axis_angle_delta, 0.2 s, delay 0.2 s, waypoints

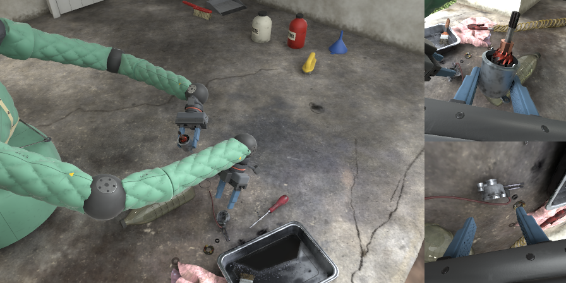R 892 -107 96, -33 -43 -84, 55 -81 19, 63. L 761 53 221, -17 -88 -43, -95 27 -17, 45. Camera 865 -909 1093, -1 75 -67, 100 -1 -2

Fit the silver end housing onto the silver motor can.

right position: 0.8 0.0 -0.3; rotation: -0.95 0.17 0.26 4.4
left position: 0.0 -0.1 0.0; rotation: -0.24 -0.88 -0.42 0.3; gripper: 3.5
